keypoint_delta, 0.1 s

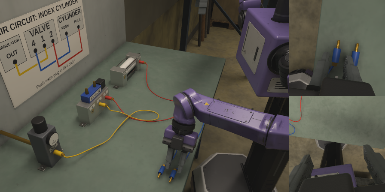R 236 299 1061, 0 100 0, 5 0 100, 94. L 96 633 504, -15 93 -34, -91 0 42, 28. Base. Camera 1529, 0 58 81, 100 0 0

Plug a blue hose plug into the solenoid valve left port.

R500500500 L499519497499499499499499499 B500500500
